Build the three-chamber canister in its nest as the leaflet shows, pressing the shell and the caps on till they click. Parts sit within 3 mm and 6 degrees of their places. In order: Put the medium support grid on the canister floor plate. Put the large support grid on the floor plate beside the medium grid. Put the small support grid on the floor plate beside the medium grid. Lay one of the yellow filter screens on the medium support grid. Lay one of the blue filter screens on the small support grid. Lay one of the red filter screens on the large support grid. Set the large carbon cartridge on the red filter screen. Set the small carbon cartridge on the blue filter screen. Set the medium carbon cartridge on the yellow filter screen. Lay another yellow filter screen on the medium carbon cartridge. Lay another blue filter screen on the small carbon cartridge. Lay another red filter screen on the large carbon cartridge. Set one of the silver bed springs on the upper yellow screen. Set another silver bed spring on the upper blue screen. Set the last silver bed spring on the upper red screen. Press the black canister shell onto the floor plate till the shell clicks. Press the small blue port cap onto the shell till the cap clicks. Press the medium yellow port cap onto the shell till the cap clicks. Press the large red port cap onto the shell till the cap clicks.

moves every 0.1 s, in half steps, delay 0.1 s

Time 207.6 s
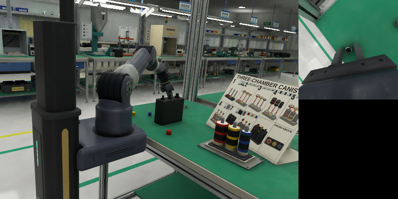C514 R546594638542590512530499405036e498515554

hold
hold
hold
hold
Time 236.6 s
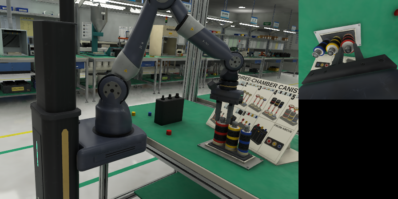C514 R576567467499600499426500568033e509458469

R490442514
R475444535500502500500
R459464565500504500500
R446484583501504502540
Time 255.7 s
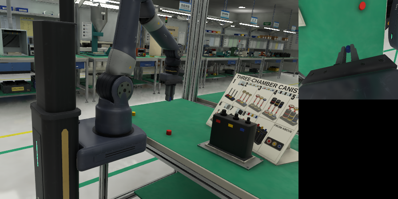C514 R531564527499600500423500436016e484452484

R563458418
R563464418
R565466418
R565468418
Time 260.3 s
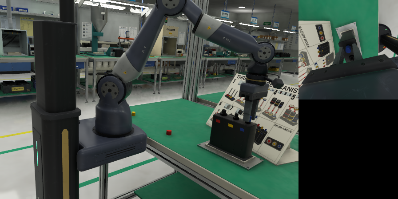C514 R592557448499600500423499436029e518463462

R494448508
R484436517
R460448541
R438470565500500500507
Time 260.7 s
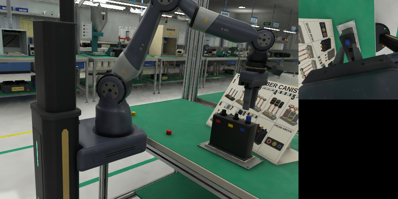C514 R590546450500600500423500436029e513460463

R427494576
R426512579
R425522577
R426522575
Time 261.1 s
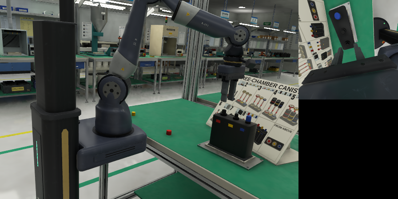C514 R574546467500600499423500436036e499454469

R425524575
R425524575
R425526575
R424528573
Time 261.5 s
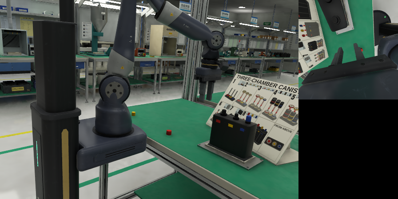C514 R558551483500600499423500436036e487451473

R426528573
R426530573
R426532573
R426534575
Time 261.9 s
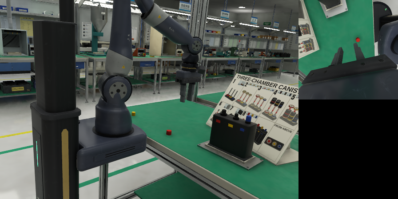C514 R540559500500600499423500436036e478450474

R428532574
R428532572
R428532572
R426534575
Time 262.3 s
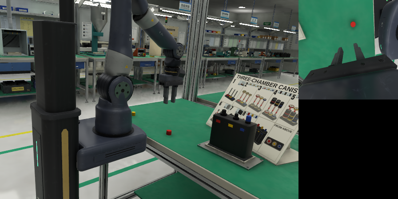C514 R526565514500600499423500436036e477450475

R426534575
R428532574
R426532575
R426534575
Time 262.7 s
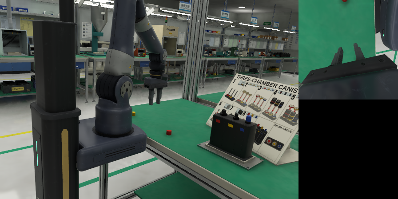C514 R510572529501600499423500436036e479451481

R428536574
R428534574
R435530568
R444526557
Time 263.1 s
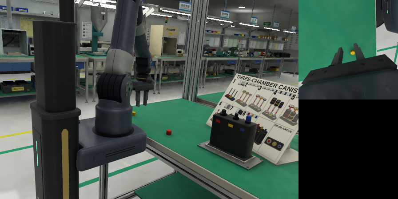C514 R494579544501600499423500436036e479453494

R461520543
R475512528
R488506514
hold
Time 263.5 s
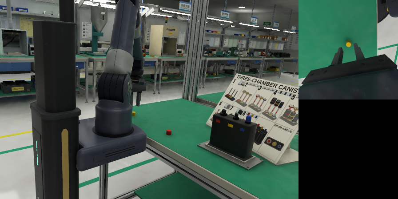C514 R487583552501600499423500436036e478456504

hold
R501498498
R501500498
R501514498
R501530498
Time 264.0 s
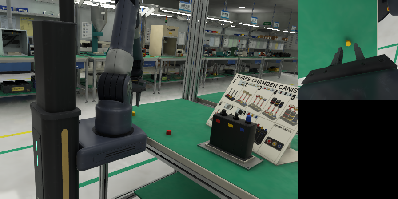C514 R486584553500600499423500436036e478457504

R502540499
R502544499
R499536498
R499522498
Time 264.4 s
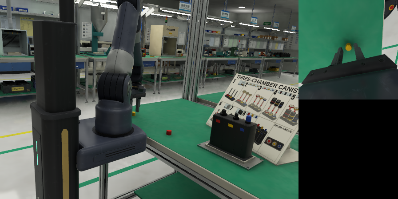C514 R487593553500600499423500436036e479460512

R499508498
R501502498
hold
R501500498500500500474
hold
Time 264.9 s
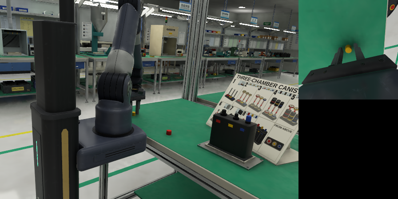C514 R487595553500600499423500436036e480461514

hold
R500498500
hold
hold
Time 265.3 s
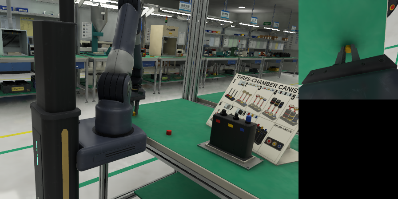C514 R487595553500600499423500436019e480461515

R501496498
R501486498
R503470495
R511450488
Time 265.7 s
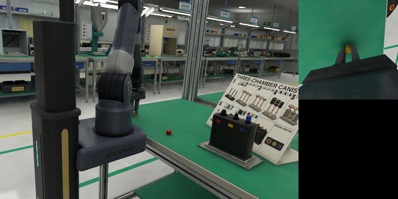C514 R487593553500600499423500436019e479460512

R522436477
R542434458
R555436441
R564442435
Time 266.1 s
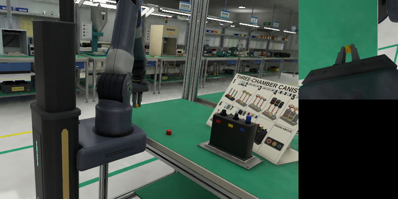C514 R492581548500600500423500436019e479455499

R567446432
R571450430
R572452428
R572454428
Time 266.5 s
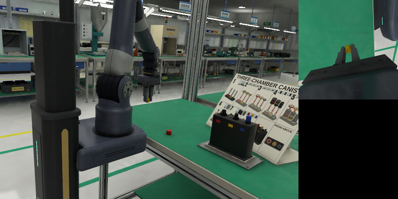C514 R505569534500600500423500436019e477451482

R572456428
R574460427
R574462427
R576464427
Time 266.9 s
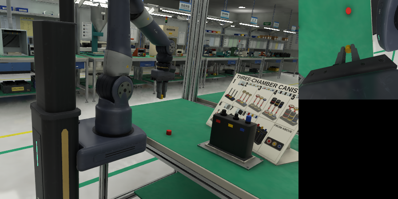C514 R521560519500600500423500436019e473450473

R575468425
R577472424
R579474424
R579478424
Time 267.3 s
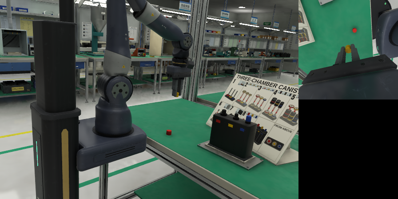C514 R536553503499600500423500436019e473450472

R579482422
R581484421
R579488422
R579494424
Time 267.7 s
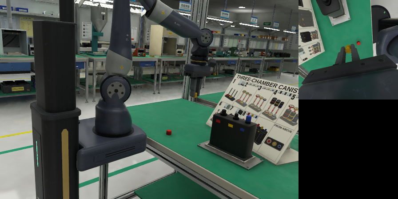C514 R553548487499600500423500436019e480450473

R581500423
R581506421
R577508424
R569510431
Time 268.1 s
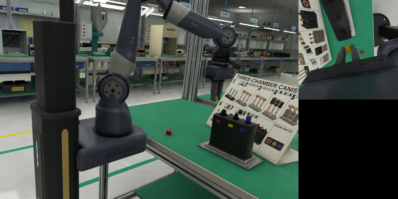C514 R570548471499600500423500436019e494453471

R559512440
R545510457
R529508472500500500500
R513502488
